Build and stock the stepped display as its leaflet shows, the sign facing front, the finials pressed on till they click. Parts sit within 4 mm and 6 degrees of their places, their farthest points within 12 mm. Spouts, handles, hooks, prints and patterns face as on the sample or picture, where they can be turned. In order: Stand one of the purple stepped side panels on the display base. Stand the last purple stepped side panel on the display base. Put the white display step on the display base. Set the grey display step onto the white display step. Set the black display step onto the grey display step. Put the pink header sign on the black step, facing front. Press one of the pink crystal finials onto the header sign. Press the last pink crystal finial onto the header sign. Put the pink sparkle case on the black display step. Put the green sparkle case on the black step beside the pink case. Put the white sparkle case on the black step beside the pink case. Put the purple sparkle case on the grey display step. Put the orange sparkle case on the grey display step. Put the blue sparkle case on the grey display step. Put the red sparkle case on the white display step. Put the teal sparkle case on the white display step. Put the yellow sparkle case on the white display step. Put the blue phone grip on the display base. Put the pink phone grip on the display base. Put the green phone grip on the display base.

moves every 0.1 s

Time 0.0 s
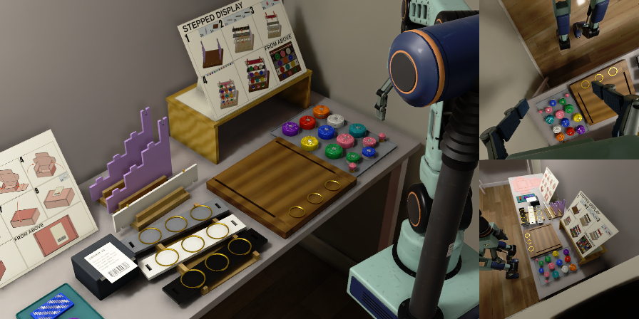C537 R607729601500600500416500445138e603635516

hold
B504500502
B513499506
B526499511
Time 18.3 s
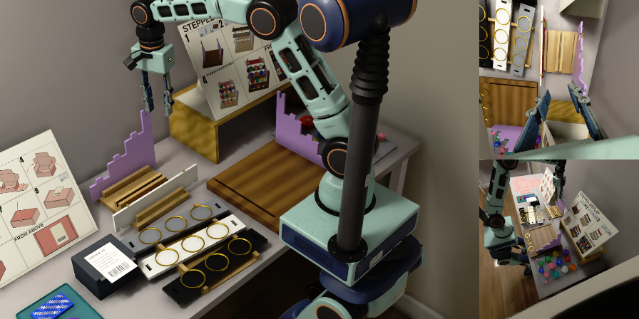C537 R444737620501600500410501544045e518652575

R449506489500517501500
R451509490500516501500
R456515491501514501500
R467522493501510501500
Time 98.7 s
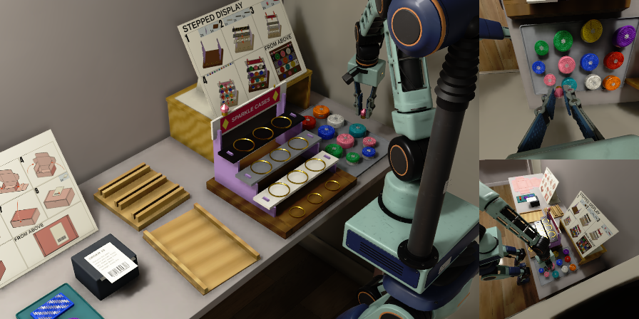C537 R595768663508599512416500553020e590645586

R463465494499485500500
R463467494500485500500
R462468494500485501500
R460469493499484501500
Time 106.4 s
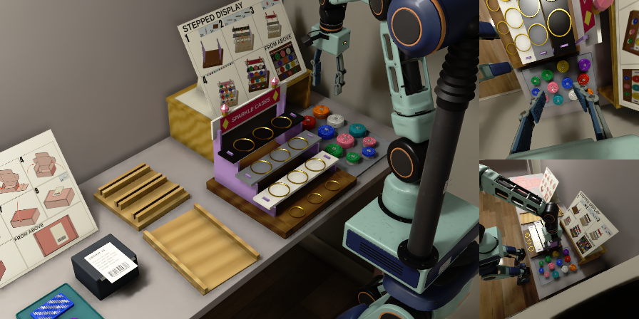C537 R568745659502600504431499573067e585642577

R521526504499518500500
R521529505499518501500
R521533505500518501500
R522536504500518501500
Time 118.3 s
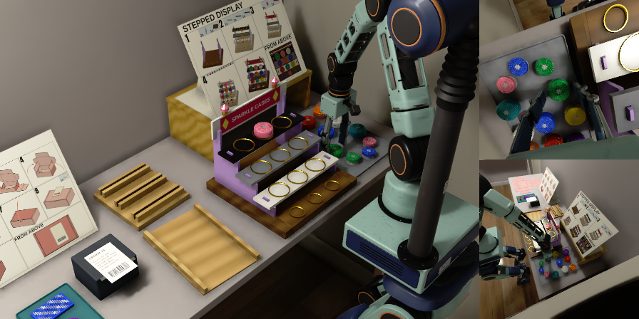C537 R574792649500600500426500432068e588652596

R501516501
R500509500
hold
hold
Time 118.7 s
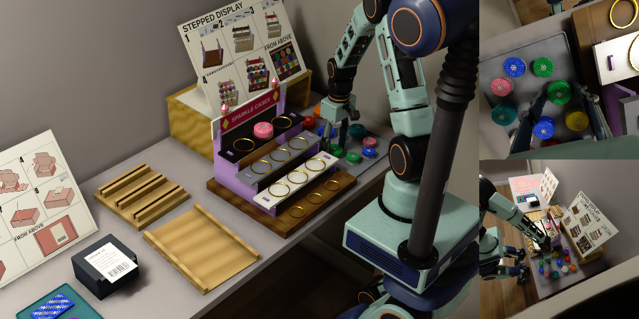C537 R574795649500600500426500433068e587654599

R500500500500500500483
hold
hold
hold
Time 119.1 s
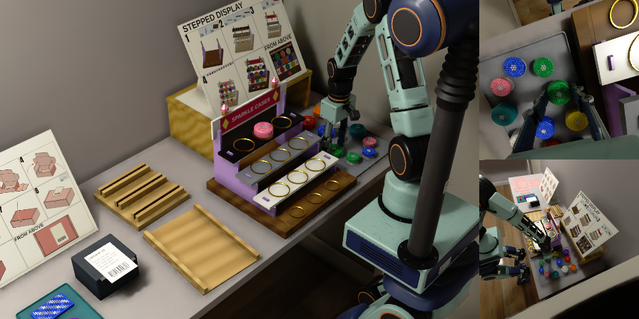C537 R574795649500600500426500433054e587654599

hold
hold
R500500500500500500496
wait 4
R500491500
R500481499
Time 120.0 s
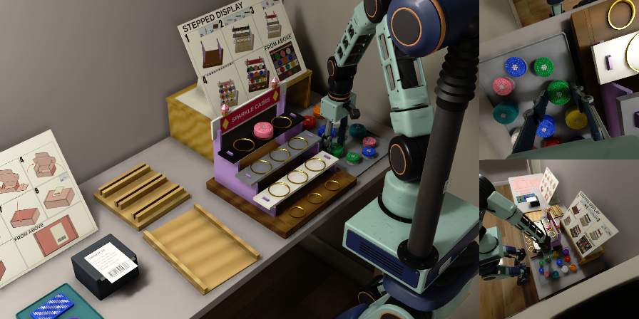C537 R574793649500600500426500433054e587654598

R500470499
R499462499
R498454499
R495450498
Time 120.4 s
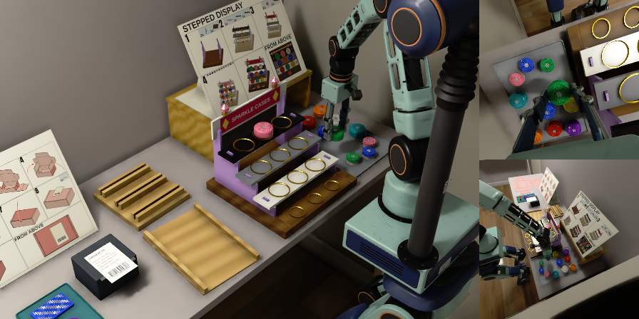C537 R574778649500600500426500433054e590646588

R489450495
R482453490
R473457486500499500500
R467463482
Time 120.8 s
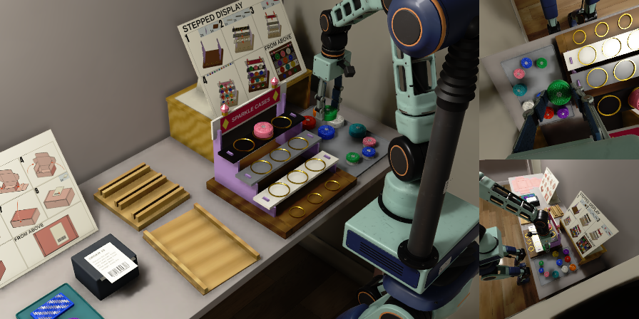C537 R565755644500600501427501432054e592639574

R462472479499499500500
R458478477
R456484476
R456488476500499500500
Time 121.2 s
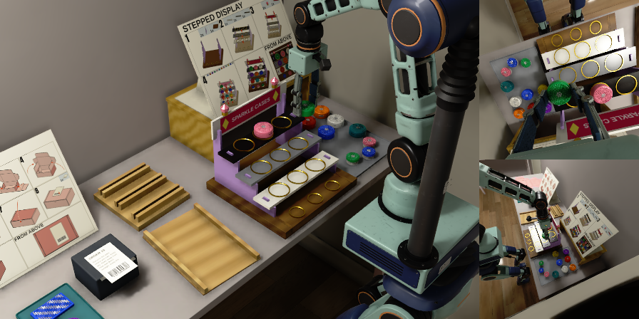C537 R546746634501600501427501431054e589638567

R455492475
R453497474499499501500
R453502474499499501500
R453506475500499501500
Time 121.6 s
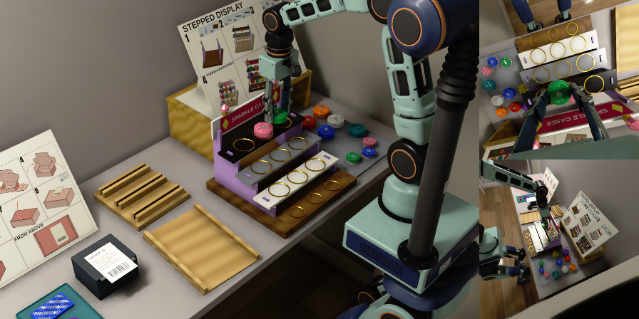C537 R525745623501600500428501430054e584639567

R455508476
R456511476500499500500
R463513479
R471514484500499501500
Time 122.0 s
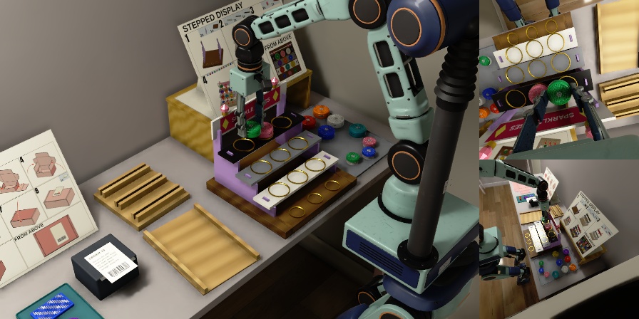C537 R507750614501600500429501430054e574642569

R483514491
R493514496
R498509499
hold
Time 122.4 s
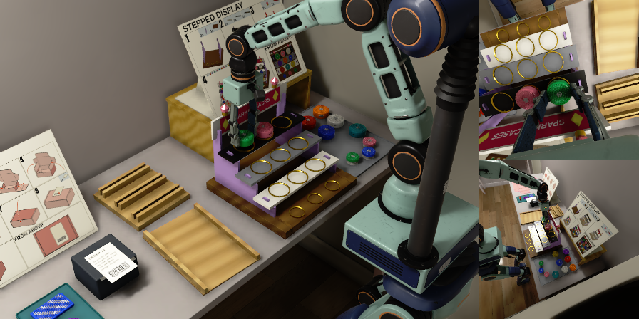C537 R504755612500600500429500429054e570644571

hold
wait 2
R500504501
R500508501
R500508501
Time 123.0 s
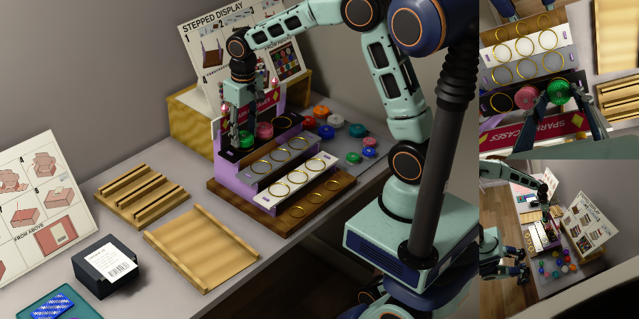C537 R504756613500600500429500429054e570644571

R501506500
R501504500
R500502500500501500510
hold
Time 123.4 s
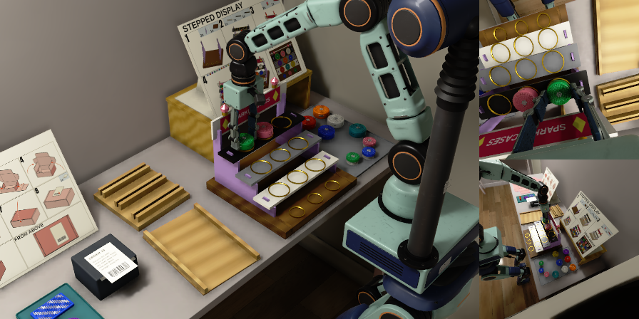C537 R504758613500600500429500430056e569645572

hold
hold
hold
hold
R500492500
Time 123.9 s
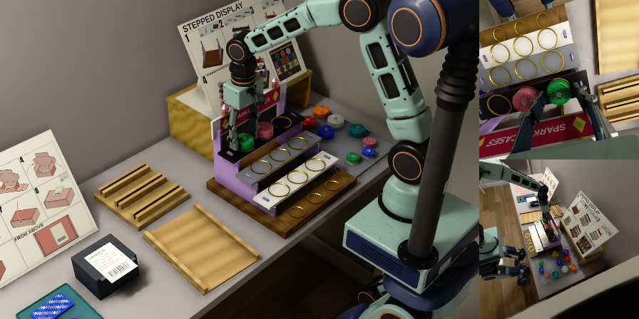C537 R504758613500600500429500430064e569645572

R501483500500500500503
R502476501
R505473503500501500500
R514476508500504500500
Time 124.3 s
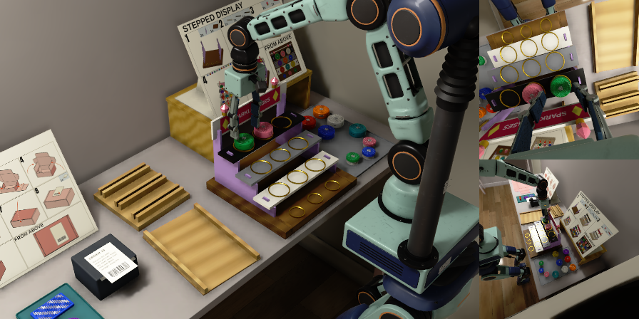C537 R506747613500600501428500431067e573643569

R524483513499507500500
R534494519499510500500
R541502523500512500500
R544505525500513500500
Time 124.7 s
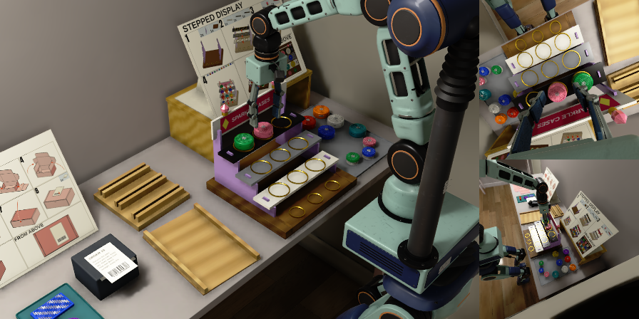C537 R522745622499600500418500443067e580639567

R544506526500513500500
R545507528500514499500
R544507529500514499500
R541506530500513500500
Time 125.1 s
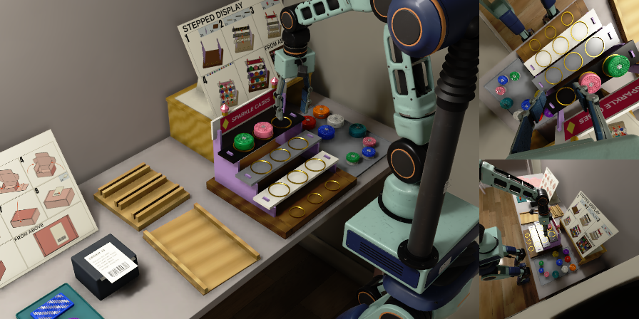C537 R541748634500600500408500461067e585639568

R540506533500514500500
R537506536500514499500
R534507539500513499500
R532507541501513500500
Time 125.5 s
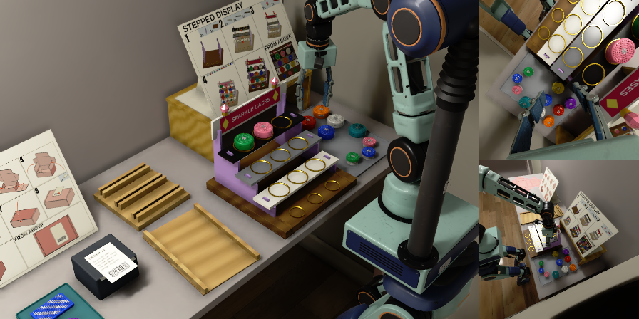C537 R558751650500600499402499481067e587641575

R530506543501514500500
R527506544500514499500
R525507547500514499500
R523511547501513500500
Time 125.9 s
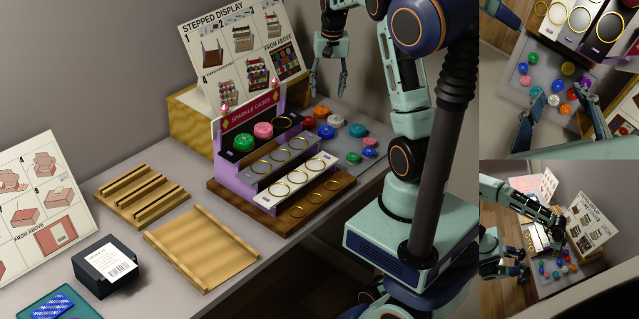C537 R570754669500600499400500502067e586648589

R521515544501512500500
R518523541501511500500
R517531537501510500500
R513538529501508500500
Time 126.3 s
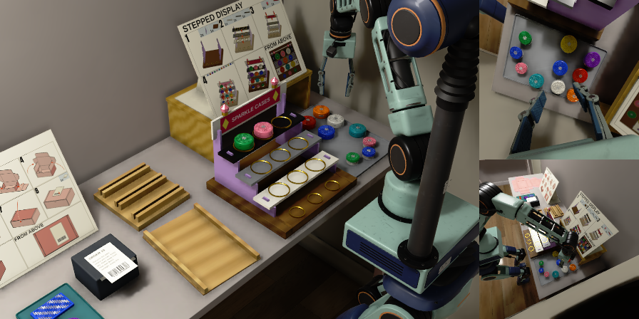C537 R578763685499600499401500517067e586659604

R510543522501506499500
R506544514502504499500
R503539507501502500500
R501528503
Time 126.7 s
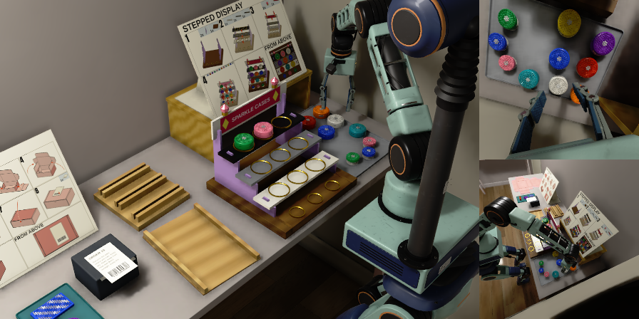C537 R581783691500600499403500524067e585671614

R500519501501500500500
R499509500
hold
hold
hold
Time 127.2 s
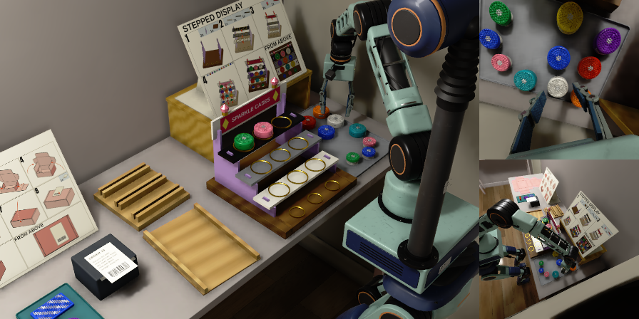C537 R581787692500600500403500524067e585673615

R501506499
R502512498500501500500
R502516498
R501517499
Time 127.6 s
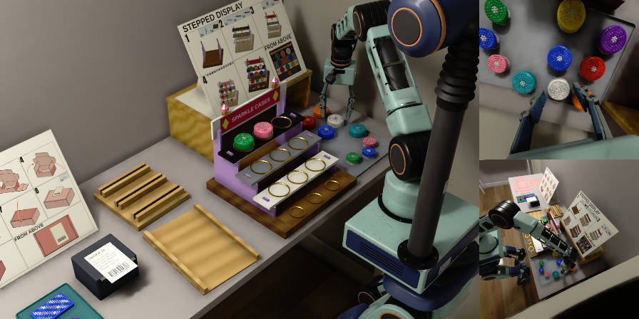C537 R581791691500600500403500525067e585674616

R500515500
R500510500
R500505500
hold
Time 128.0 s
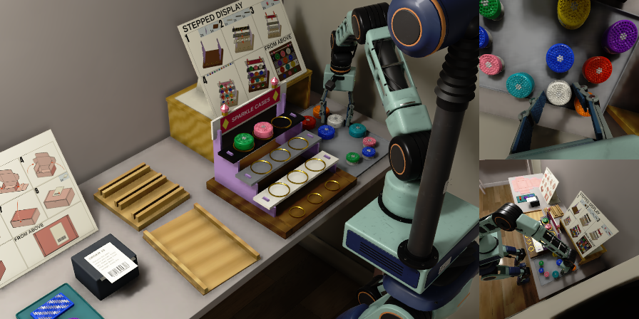C537 R582796691500600500403500524067e585677618

R500500500
R500500500501500500483
hold
hold
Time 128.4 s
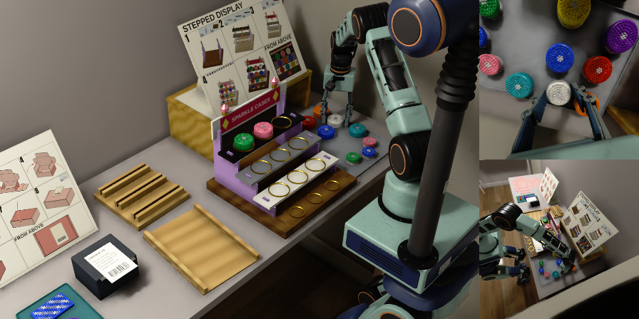C537 R581796691500600501403500525059e585676617

hold
hold
hold
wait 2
R500491500
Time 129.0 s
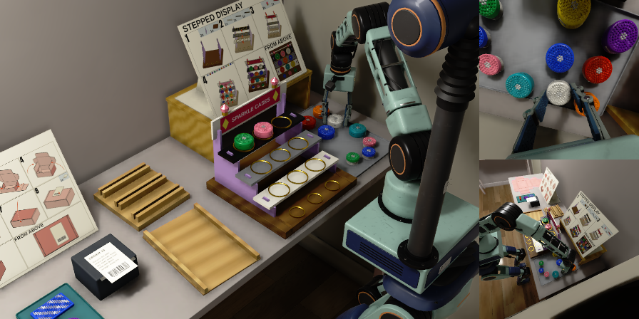C537 R581796691500600500403500525054e585676617

R500481500
R500470499
R499463498500499500500
R498456492499497500500
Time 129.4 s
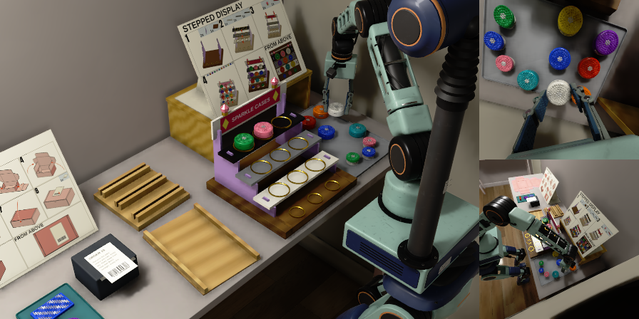C537 R581782690500600501403500523054e585670613

R496453484499494500500
R492456473499490500500e507467471
R489464465499487500500
R487474460500484500500
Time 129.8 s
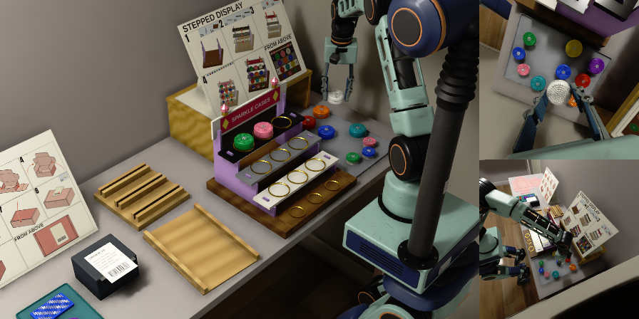C537 R578765680500600501401500510054e587656601

R485480456499482500500
R482483457499482500500
R479485461499482500500
R475485464499482500500
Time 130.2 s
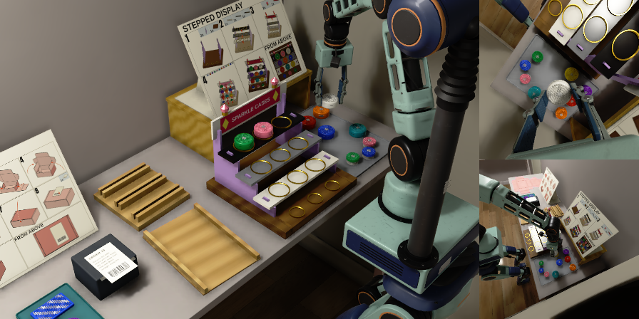C537 R569756660500600501402500479054e589645586

R471485467499482500500
R467485472499482500500
R463485475499482500500
R459484478499482500500
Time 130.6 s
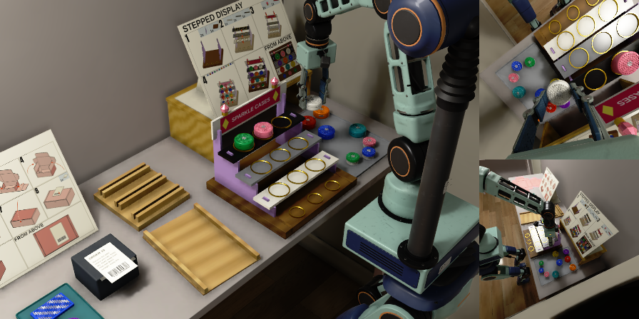C537 R553750648500600501412500453054e588641577

R457485481500482500500
R459490484500483500500
R464497487500485501500
R471509490500489501500
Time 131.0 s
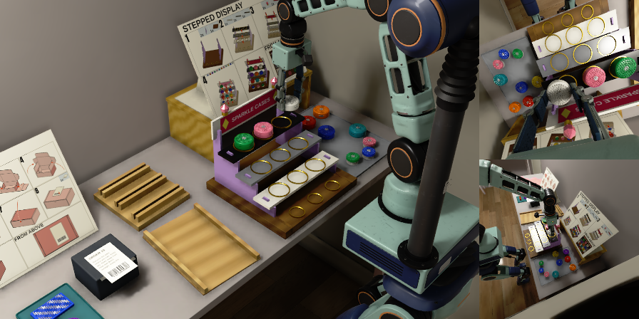C537 R538746642500600501424500435054e584641575

R480519493500493501500
R490521496500496500500
R497517499
R499509500
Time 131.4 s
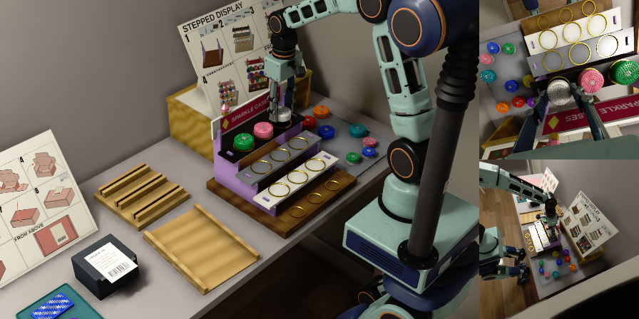C537 R532755640500600501429500430054e580644578

hold
hold
R501504499
R501508499499500501500
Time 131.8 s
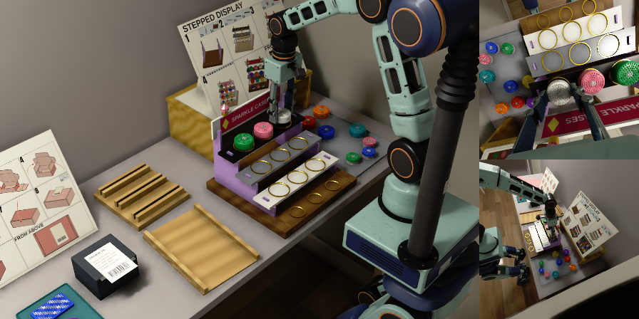C537 R532756640499600501429500430054e580644578

R501508500
R500506500
hold
R500501500500500500510
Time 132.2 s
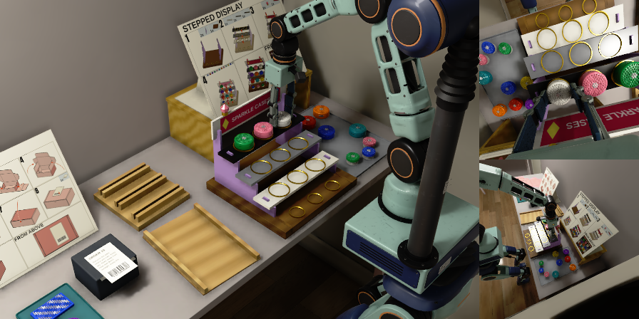C537 R532758640499600500429499430054e580644580

hold
hold
hold
hold
hold
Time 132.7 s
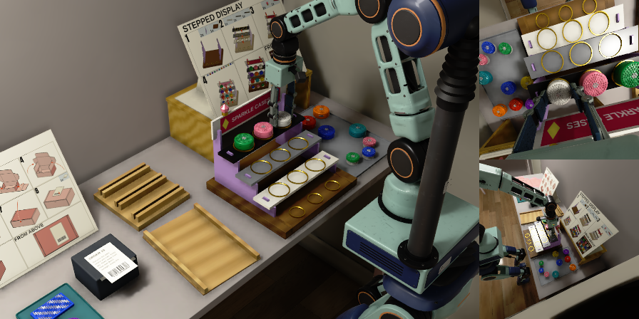C537 R532758640499600500429499430054e580644580

hold
hold
hold
hold
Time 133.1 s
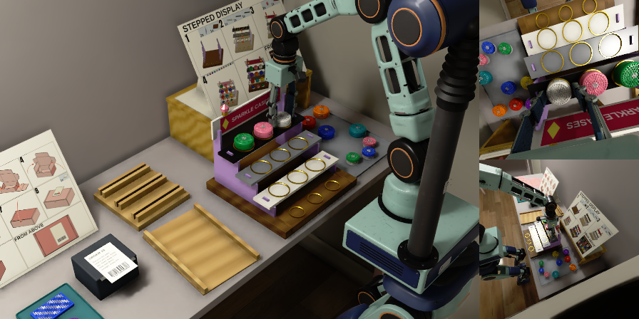C537 R532758640499600500429499430064e580644580

R500492500
R500484500500500500496
R501477500500501500500
R503476501500503499500
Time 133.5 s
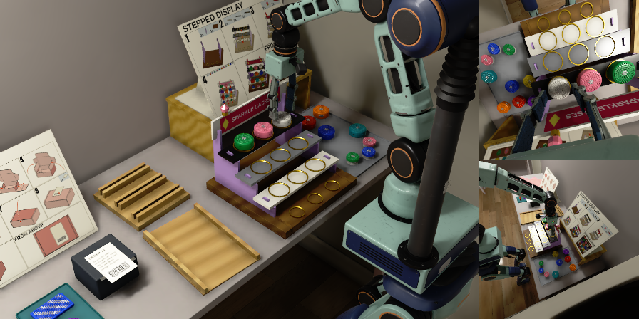C537 R533751640499600500428499431060e581643577

R507480503500507499500
R511487504499511500500
R515494505498514500500
R517499506498516500500
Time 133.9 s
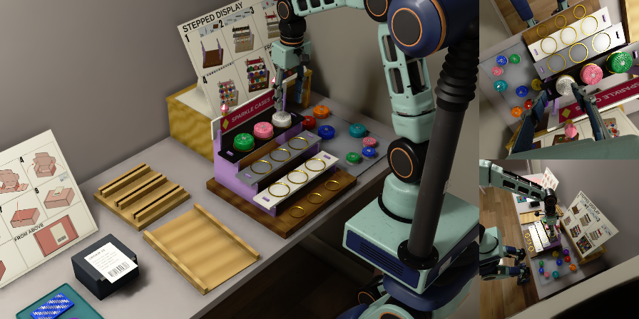C537 R537746642499600499419499442060e583642575

R518503507499517500500
R519505507499518499500
R518506506498518499500
R518506506498518499500
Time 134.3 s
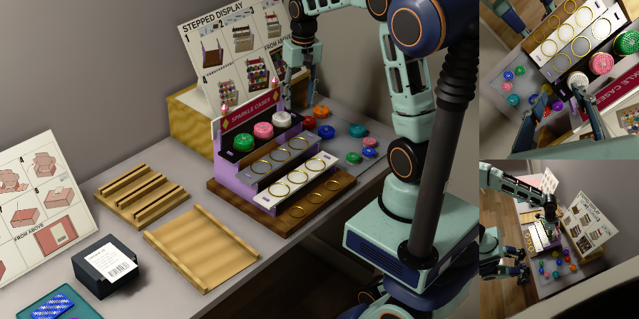C537 R546748645499600496405498469060e585642576

R517506507499518500500
R516506508499518500500
R515507508499517500500
R513507508499518499500
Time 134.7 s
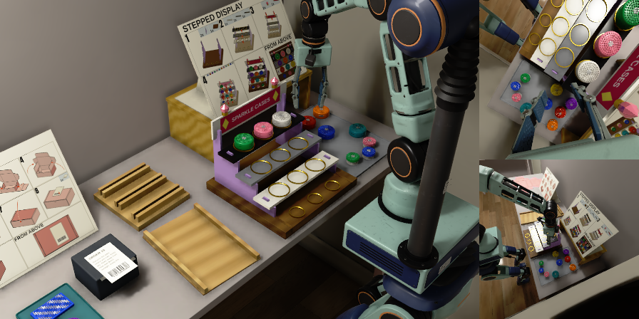C537 R553751648498600495400498496060e585642578

R511506508498518500500
R510506509499517500500
R509506510499518500500
R507506509499518500500
